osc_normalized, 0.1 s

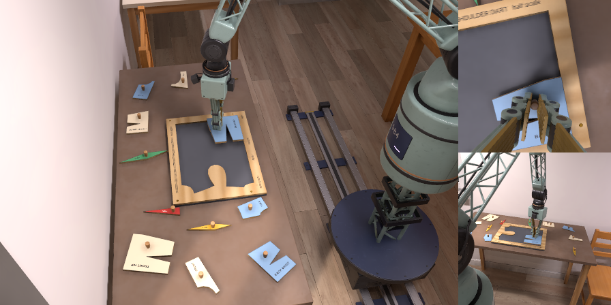R 749 -198 54, 0 0 -100, -33 -94 0, 12. Camera 879 925 1123, -10 -67 -74, -99 15 0

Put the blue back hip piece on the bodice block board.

[0.000, 0.000, -0.014, 0.000, 0.000, 0.000, 0.92]
